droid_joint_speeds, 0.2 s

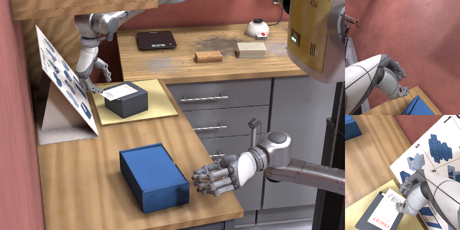R joints 66 56 -68 81 83 -79 16, 676 -345 132, -52 -21 -83, 77 32 -56, 31, tips 15 27 134, 25 74 135, 6 75 135, -12 75 131. L joints -9 31 -36 117 -62 -59 160, 531 256 126, 91 -31 -26, -35 -93 -14, 27, tips 15 -29 134, 25 -73 135, 7 -73 135, -11 -73 131. Torso joints 862. Base. Camera 896 1332 911, -23 -85 -47, -96 27 -1

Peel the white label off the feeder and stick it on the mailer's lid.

[-0.08, -0.06, -0.02, -0.06, -0.07, 0.09, -0.02, 0.70, 0.000, 0.000, 0.000, 0.000, 0.000, 0.000, 0.000, 0.000, 0.000, 0.000, 0.000, 0.000, 0.00, 0.00, 0.00, 0.00, 0.00, 0.00, 0.00, 0.74, 0.000, 0.000, 0.000, 0.000, 0.000, 0.000, 0.000, 0.000, 0.000, 0.000, 0.000, 0.000, 0.000, 0.000, 0.000, 0.00]
